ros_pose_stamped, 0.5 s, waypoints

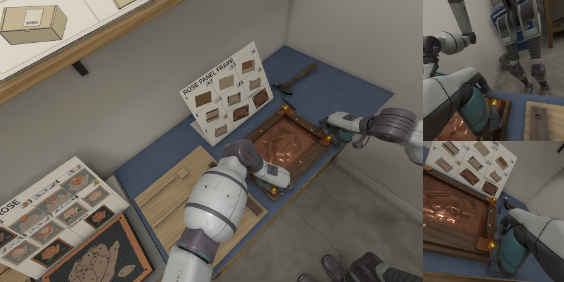R 527 -222 848, 5 0 -100, 99 -14 5, 8, tips 21 37 133, 27 77 135, 9 54 82. L 486 104 848, -3 -4 -100, 67 74 -5, 8, tips 26 -37 133, 26 -78 135, 9 -54 83. Base. Camera 341 328 1607, 52 -16 -84, -52 -84 -16
right_pose: {position: {x: 0.5267, y: -0.2224, z: 0.8476}, orientation: {x: 0.753, y: 0.657, z: 0.019, w: 0.017}}
right_gripper: {position: 0.0080}
right_thumb: {thumb_x: 0.0214, thumb_y: 0.0369, thumb_z: 0.1330}
right_index: {index_x: 0.0268, index_y: 0.0770, index_z: 0.1350}
right_middle: {middle_x: 0.0090, middle_y: 0.0536, middle_z: 0.0825}
left_pose: {position: {x: 0.4865, y: 0.1040, z: 0.8476}, orientation: {x: -0.358, y: -0.934, z: 0.024, w: 0.005}}
left_gripper: {position: 0.0082}
left_thumb: {thumb_x: 0.0264, thumb_y: -0.0373, thumb_z: 0.1327}
left_index: {index_x: 0.0262, index_y: -0.0777, index_z: 0.1351}
left_middle: {middle_x: 0.0090, middle_y: -0.0540, middle_z: 0.0826}
base: {forward: 0.0000, left: 0.0000, turn_left: 0.000}

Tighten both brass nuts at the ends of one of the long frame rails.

right_pose: {position: {x: 0.5251, y: -0.2222, z: 0.8459}, orientation: {x: 0.852, y: 0.524, z: 0.012, w: 0.021}}
right_gripper: {position: 0.0000}
right_thumb: {thumb_x: 0.0223, thumb_y: 0.0394, thumb_z: 0.1321}
right_index: {index_x: 0.0268, index_y: 0.0740, index_z: 0.1340}
right_middle: {middle_x: 0.0090, middle_y: 0.0535, middle_z: 0.0808}
left_pose: {position: {x: 0.4845, y: 0.1039, z: 0.8455}, orientation: {x: -0.507, y: -0.862, z: 0.019, w: 0.013}}
left_gripper: {position: 0.0000}
left_thumb: {thumb_x: 0.0260, thumb_y: -0.0394, thumb_z: 0.1322}
left_index: {index_x: 0.0268, index_y: -0.0753, index_z: 0.1339}
left_middle: {middle_x: 0.0090, middle_y: -0.0547, middle_z: 0.0806}
base: {forward: 0.0001, left: 0.0001, turn_left: 0.000}
